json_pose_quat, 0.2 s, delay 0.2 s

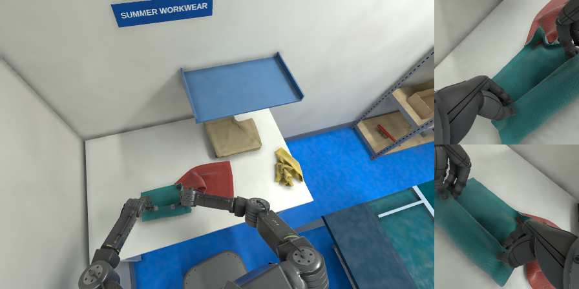R 504 22 37, -31 19 -93, 94 -10 -34, 7, tips 14 29 105, 17 47 106, 3 49 105, -11 44 103, -25 46 93. L 551 177 40, -33 1 -94, -91 26 33, 4, tips 12 -31 105, 18 -46 106, 3 -48 105, -11 -44 103, -25 -46 93. Base. Camera 213 36 1214, 40 -25 -88, -43 -90 6
{"right": {"position": [0.504, 0.022, 0.037], "rotation": [0.180, -0.739, -0.647, 0.055], "gripper": 0.007, "thumb": [0.014, 0.029, 0.105], "index": [0.017, 0.047, 0.106], "middle": [0.003, 0.049, 0.105], "ring": [-0.011, 0.044, 0.103], "little": [-0.025, 0.046, 0.093]}, "left": {"position": [0.551, 0.177, 0.040], "rotation": [0.132, 0.600, -0.782, -0.107], "gripper": 0.004, "thumb": [0.012, -0.031, 0.105], "index": [0.018, -0.046, 0.106], "middle": [0.003, -0.048, 0.105], "ring": [-0.011, -0.044, 0.103], "little": [-0.025, -0.046, 0.093]}, "base": [0.000, 0.000, 0.000]}

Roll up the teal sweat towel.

{"right": {"position": [0.515, 0.021, 0.035], "rotation": [0.148, -0.741, -0.654, 0.042], "gripper": 0.044, "thumb": [0.013, 0.011, 0.104], "index": [0.018, 0.067, 0.106], "middle": [0.004, 0.068, 0.105], "ring": [-0.011, 0.067, 0.102], "little": [-0.023, 0.068, 0.092]}, "left": {"position": [0.560, 0.174, 0.038], "rotation": [0.109, 0.598, -0.789, -0.087], "gripper": 0.043, "thumb": [0.013, -0.011, 0.105], "index": [0.018, -0.067, 0.106], "middle": [0.003, -0.067, 0.105], "ring": [-0.010, -0.067, 0.102], "little": [-0.024, -0.068, 0.092]}}
